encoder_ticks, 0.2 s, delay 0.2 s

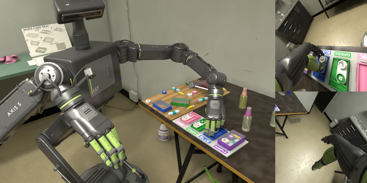R joints 46 75 -12 131 77 -98 43, 381 -328 248, 0 0 -100, 100 0 0, 96, tips 15 -12 123, 21 106 124, 4 106 125, -13 107 122, -28 104 102. L joints 80 45 -92 82 111 -52 -48, 528 159 34, 0 0 -100, -26 97 0, 21, tips 16 -29 124, 24 -66 125, 6 -65 125, -10 -43 56, -22 -42 51. Torso joints 301. Base. Camera 709 -628 620, -51 74 -44, 84 53 -8
2574,2902,1914,3534,2928,934,2532,96,15,-12,123,21,106,124,4,106,125,-13,107,122,-28,104,102,2957,2555,1005,2986,3307,1452,1505,21,16,-29,124,24,-66,125,6,-65,125,-10,-43,56,-22,-42,51,301,0,0,2048

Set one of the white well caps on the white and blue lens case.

2574,2902,1915,3535,2929,934,2532,96,15,-12,123,21,106,124,4,106,125,-13,107,122,-28,104,102,2956,2552,1006,2983,3309,1448,1499,31,16,-25,124,24,-71,125,6,-71,125,-10,-43,56,-22,-42,51,301,0,0,2048
